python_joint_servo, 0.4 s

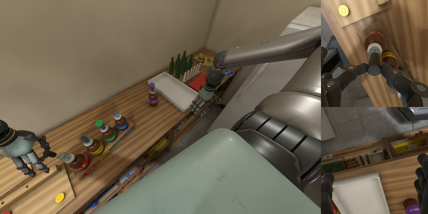R joints -13 111 -14 117 -57 6 29, 360 -502 1097, 0 -1 -100, 0 100 -1, 126, tips 0 -75 145, 23 74 147, 0 74 147, -23 74 147. L joints 116 53 -123 109 -74 12 -51, 494 312 1160, -2 -1 -100, 97 -25 -1, 17, tips 0 18 144, 23 -79 145, 0 -17 146, -23 -77 145. Torso joints 937. Base. Camera 118 -39 1656, 52 -32 -79, -52 -85 0
right.servo_j([-0.220, 1.933, -0.247, 2.047, -0.995, 0.098, 0.504])
right.gripper.move(0.126)
right.move_thumb(0.000, -0.075, 0.145)
right.move_index(0.023, 0.074, 0.147)
right.move_middle(0.000, 0.074, 0.147)
right.move_ring(-0.023, 0.074, 0.147)
left.servo_j([2.029, 0.916, -2.140, 1.905, -1.300, 0.209, -0.884])
left.gripper.move(0.017)
left.move_thumb(0.000, 0.018, 0.144)
left.move_index(0.023, -0.079, 0.145)
left.move_middle(0.000, -0.017, 0.146)
left.move_ring(-0.023, -0.077, 0.145)
torso.move(0.937)
base.move(0.000, 0.000, 0.000)

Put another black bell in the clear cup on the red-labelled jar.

right.servo_j([-0.218, 1.934, -0.249, 2.048, -0.995, 0.098, 0.505])
left.servo_j([1.982, 0.886, -2.131, 1.919, -1.273, 0.181, -0.835])
left.gripper.move(0.002)
left.move_thumb(0.000, 0.011, 0.142)
left.move_index(0.023, -0.078, 0.145)
left.move_middle(0.000, -0.006, 0.142)
left.move_ring(-0.023, -0.077, 0.146)
